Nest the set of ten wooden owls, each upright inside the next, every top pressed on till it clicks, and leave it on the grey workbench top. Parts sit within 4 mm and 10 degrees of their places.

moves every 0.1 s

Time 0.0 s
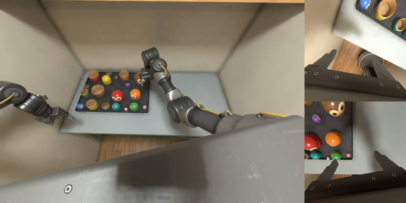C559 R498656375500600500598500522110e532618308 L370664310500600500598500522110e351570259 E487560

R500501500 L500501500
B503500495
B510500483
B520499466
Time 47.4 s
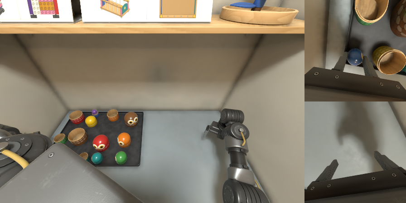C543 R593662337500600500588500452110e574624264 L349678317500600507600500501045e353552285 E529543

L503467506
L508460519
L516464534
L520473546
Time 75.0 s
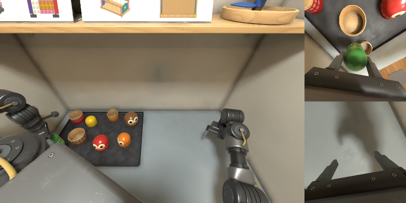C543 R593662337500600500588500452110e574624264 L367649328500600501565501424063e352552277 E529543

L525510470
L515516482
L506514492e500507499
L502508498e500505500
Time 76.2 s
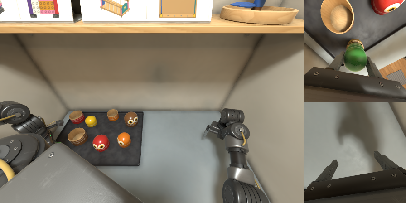C543 R593662337500600500588500452110e574624264 L372657321500600500566500425063e351553275 E529543

L500524500500485500500
L500527500500481500500
L500526500500480500500e502512509
L501519500500480500500
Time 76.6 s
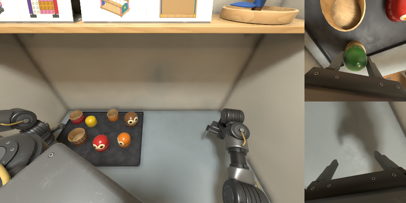C543 R593662337500600500588500452110e574624264 L372668321500600500583500444063e352557279 E529543

L500511500500481500500
L500505500500487500500
hold
hold
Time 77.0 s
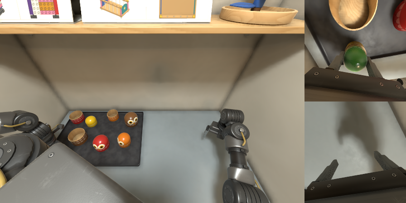C543 R593662337500600500588500452110e574624264 L372669322500600500591500457063e352559280 E529543

hold
L499502499500500500510
L500502499500500500506
hold
hold
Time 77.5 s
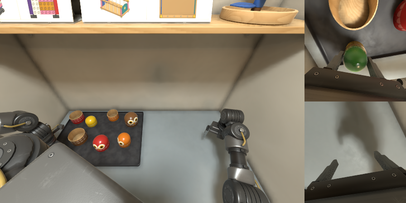C543 R593662337500600500588500452110e574624264 L372670321500600500591500458069e352559280 E529543

L500494500
L500482501
L502472508500500500515
L505467520
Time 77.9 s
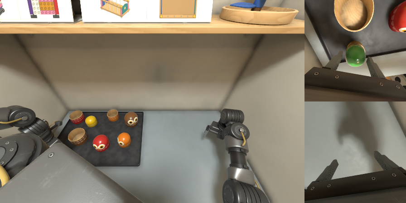C543 R593662338500600500588500452110e574624264 L373662323500600500591500458080e352557278 E529543

L508473535e504499522
L510485547e508503537
L511496554e513506549
L512501555
